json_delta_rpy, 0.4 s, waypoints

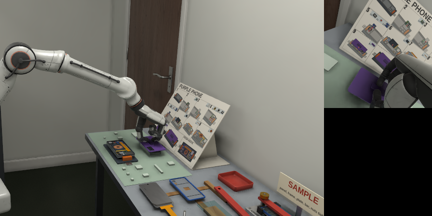R 770 -148 814, 0 0 -100, 97 -26 0, 3, tips 25 49 154, 25 83 157, 9 63 89, -14 60 80, -31 59 73. Base. Camera -102 -1286 1395, 61 75 -28, 79 -61 8

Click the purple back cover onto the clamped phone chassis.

{"arm": {"position": {"x": -55.7, "y": 12.5, "z": 16.8}, "rotation": {"roll": 0.4, "pitch": 0.1, "yaw": 0.5}, "grip": 0.00, "thumb": {"thumb_x": 0.6, "thumb_y": 6.4, "thumb_z": -2.7}, "index": {"index_x": 1.2, "index_y": -6.9, "index_z": -3.4}, "ring": {"ring_x": -1.0, "ring_y": 1.7, "ring_z": -0.8}, "little": {"little_x": 0.3, "little_y": 0.0, "little_z": -0.4}}, "base": {"forward": -0.1, "left": 0.1, "turn_left": 0.0}}
